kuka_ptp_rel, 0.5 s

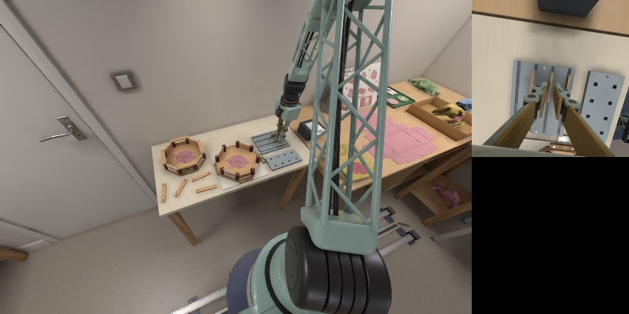R joints 28 48 109 0 23 62, 675 -349 56, 0 0 -100, -100 0 0, 16. Torso joints 163. Camera 50 183 807, 59 -23 -78, -36 -93 0

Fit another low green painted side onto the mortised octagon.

PTP_REL {A1 -0.01, A2 1.00, A3 -0.02, A4 -0.01, A5 -1.00, A6 0.02}
